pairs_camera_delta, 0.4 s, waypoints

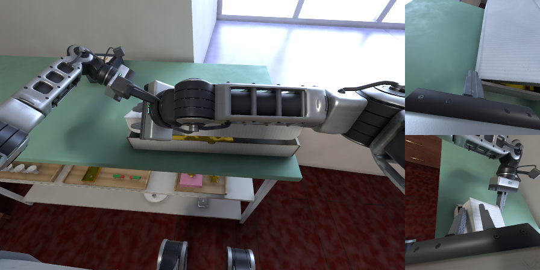R -157 -42 408, -70 3 72, 5 -99 9, 30. L -179 -123 569, 79 42 46, -4 77 -63, 0. Base. Camera 404, 0 -64 -77

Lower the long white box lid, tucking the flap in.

R: position x=+0 y=+22 z=+22 rotation rx=+1.0 ry=+0.6 rz=-0.6 grip=-1 | L: position x=+1 y=+2 z=+0 rotation rx=-0.2 ry=+0.1 rz=+0.2 | base forward=+0 left=+0 turn_left=+0.0
